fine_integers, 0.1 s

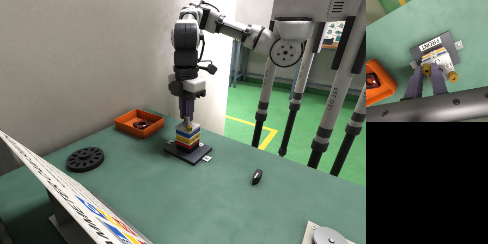R 672 20 111, 0 0 -100, -19 98 0, 17. Base. Camera 945 510 390, -41 -78 -47, -88 48 -1
67194,1974,11146,3070,-31259,-32,1665,0,0,0

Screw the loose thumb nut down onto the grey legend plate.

67073,1915,11097,-5265,-30951,88,0,-1,0,-1
